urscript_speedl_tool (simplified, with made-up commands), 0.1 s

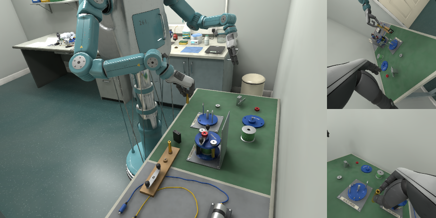R 63 457 820, 15 94 30, 90 0 -45, 2, tips 16 33 124, 16 55 125, 7 45 63. L 361 446 1174, 33 94 -9, 26 0 96, 96, tips 15 12 123, 21 -106 124, 4 -106 125. Base. Camera 656, -5 53 84, 100 9 0

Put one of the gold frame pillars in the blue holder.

right: speedl(in_tool([0.096, 0.015, 0.046, -0.24, 0.01, 0.63]), a=5)
right: rq_move(255)
right: set_thumb([0.000, 0.000, 0.000])
right: set_index([0.000, 0.000, 0.000])
right: set_middle([0.000, 0.000, 0.000])
left: speedl(in_tool([0.000, 0.000, 0.000, 0.00, 0.00, 0.00]), a=5)
left: rq_move(0)
left: set_thumb([0.000, 0.000, 0.000])
left: set_index([0.000, 0.000, 0.000])
left: set_middle([0.000, 0.000, 0.000])
set_base([0.000, 0.000, 0.00])
